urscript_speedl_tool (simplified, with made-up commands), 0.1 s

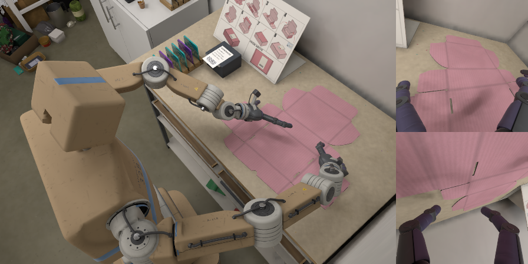R 356 1056 539, 32 65 69, -64 -39 66, 79, tips 0 -50 146, 0 46 147. L 186 1049 726, 83 51 25, 46 -35 -82, 126, tips 0 102 126, 0 -101 129. Base. Camera 1968, -9 84 53, 99 11 0

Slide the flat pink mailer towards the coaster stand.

right: speedl(in_tool([0.000, 0.000, 0.000, 0.00, 0.00, 0.00]), a=5)
right: rq_move(97)
right: set_thumb([0.000, -0.032, -0.001])
right: set_index([0.000, 0.081, 0.005])
left: speedl(in_tool([0.000, 0.000, 0.000, 0.00, 0.00, 0.00]), a=5)
left: rq_move(0)
left: set_thumb([0.000, 0.000, 0.000])
left: set_index([0.000, 0.000, 0.000])
set_base([0.000, 0.000, 0.00])
